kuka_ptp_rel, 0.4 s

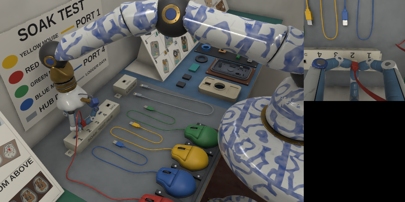R joints -7 73 29 48 -28 73 -31, 619 191 55, -16 -2 -99, 48 87 -10, 8, tips 0 -15 133, 9 11 131, -5 3 128. Torso joints 585. Base. Camera 131 616 675, 37 -66 -65, -87 -49 0

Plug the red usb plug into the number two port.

PTP_REL {A1 -0.04, A2 0.17, A3 0.01, A4 -0.37, A5 0.05, A6 0.22, A7 -0.07}
GRIP(0.0)
SET_thumb({thumb_x 0.0, thumb_y -2.4, thumb_z 1.1})
SET_index({index_x 2.5, index_y 0.5, index_z 2.0})
SET_middle({middle_x -2.0, middle_y 1.9, middle_z 1.4})
